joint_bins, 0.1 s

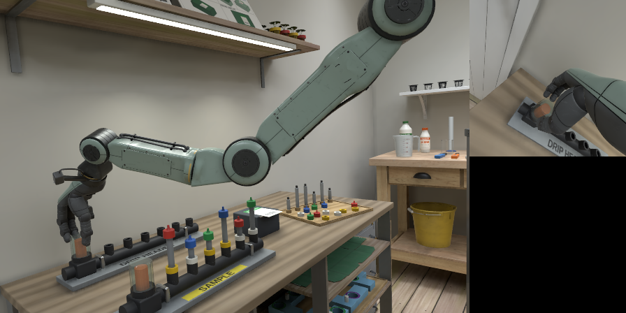R joints -16 43 62 -20 -73 32, 822 155 117, 0 -1 -100, 96 -27 0, 53, tips 19 20 148, 31 92 150, 8 92 150, -13 49 76. Torso joints 655. Base. Camera 103 762 378, 40 -91 -10, -92 -40 -6

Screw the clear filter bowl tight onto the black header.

133 126 132 146 133 97 116 128 128 128 128 128 128 128 128 128 128 128 128 128 128 128 128
